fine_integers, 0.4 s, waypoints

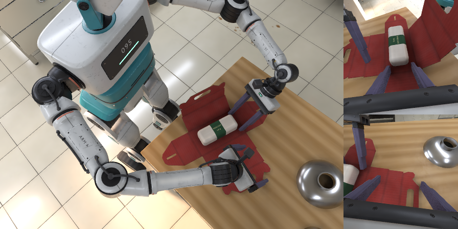R 630 -20 27, 24 52 -82, 88 -48 -4, 128. L 500 105 19, -31 -57 -76, -87 48 0, 66. Base. Camera 633 -328 1063, -32 28 -91, 82 56 -12
63001,-2002,2655,-23355,-13659,-7075,12800,49970,10498,1859,12673,-21519,4669,6577,0,0,0

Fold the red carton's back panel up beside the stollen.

62595,-1839,2052,-23348,-13647,-7047,12800,49870,10571,1275,12729,-21566,4593,6592,-2,4,-1
